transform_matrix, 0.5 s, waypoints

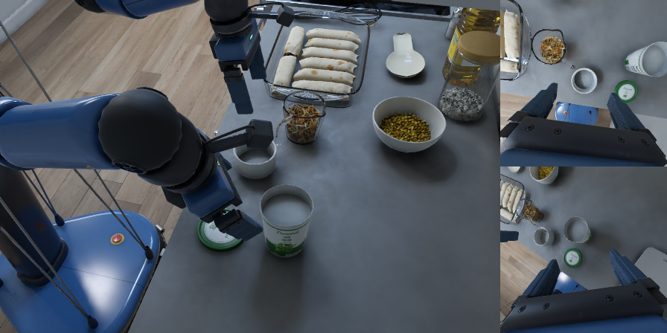R 676 -253 241, 23 41 -88, 61 -77 -20, 94. L 624 37 195, 20 1 -98, 0 -100 -1, 94. Camera 808 -622 724, -19 65 -73, 97 25 -3
right matrix: 0.754 0.613 0.234 0.676 0.493 -0.765 0.414 -0.253 0.433 -0.197 -0.879 0.241; gripper: 0.094
left matrix: 0.979 0.003 0.204 0.624 0.001 -1.000 0.007 0.037 0.204 -0.007 -0.979 0.195; gripper: 0.094

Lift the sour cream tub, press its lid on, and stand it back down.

right matrix: 0.362 0.756 0.546 0.686 0.301 -0.649 0.699 -0.288 0.882 -0.088 -0.462 0.253
left matrix: 0.917 -0.049 0.395 0.631 -0.050 -0.999 -0.007 -0.097 0.395 -0.013 -0.919 0.180
